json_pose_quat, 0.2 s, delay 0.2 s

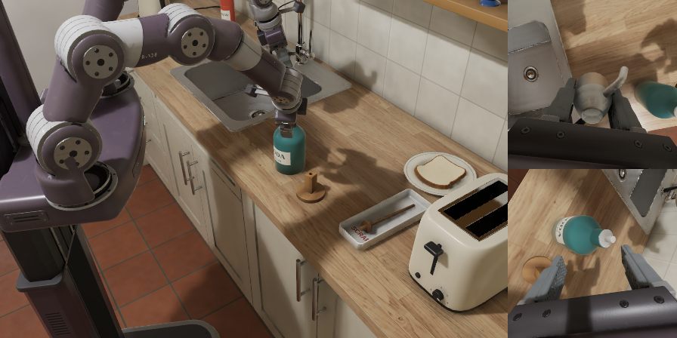R 502 148 210, 13 61 -78, 25 74 62, 81. L 530 388 254, 31 14 -94, -1 -99 -15, 47. Base. Camera 342 -906 907, 4 78 -63, 99 -11 -6
{"right": {"position": [0.502, 0.148, 0.210], "rotation": [0.019, 0.140, 0.933, 0.330], "gripper": 0.081}, "left": {"position": [0.530, 0.388, 0.254], "rotation": [0.072, -0.985, 0.015, -0.158], "gripper": 0.047}, "base": [0.000, 0.000, 0.000]}

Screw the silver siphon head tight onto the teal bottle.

{"right": {"position": [0.498, 0.144, 0.194], "rotation": [-0.105, 0.422, 0.789, 0.434], "gripper": 0.086}, "left": {"gripper": 0.037}}
